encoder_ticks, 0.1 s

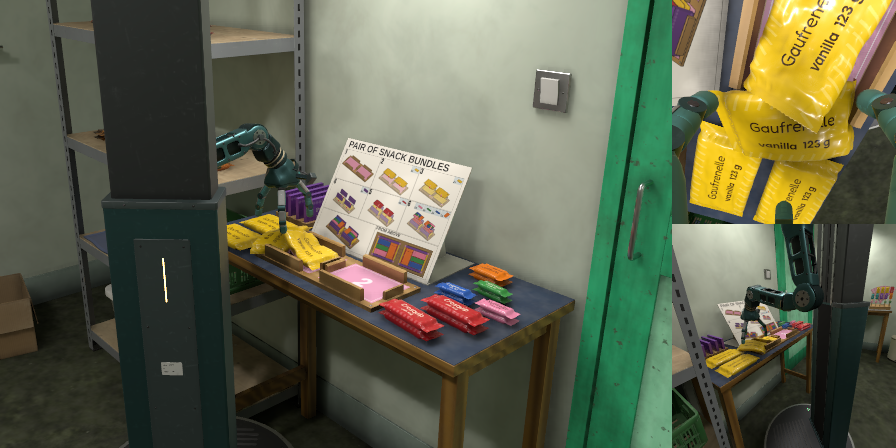R joints 48 -19 121 -9 -59 -167, 252 -213 94, 4 -6 -100, -51 86 -7, 138, tips 0 -70 156, 65 37 152, -76 44 151. Torso joints 777. Base. Camera -1532 -385 730, 94 2 -34, 2 -100 1
2591,1836,3426,1945,1375,152,138,0,-70,156,65,37,152,-76,44,151,777,0,0,2048

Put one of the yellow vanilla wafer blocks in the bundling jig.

2597,1836,3421,1948,1380,151,138,0,-70,156,65,38,152,-76,44,151,777,0,0,2048
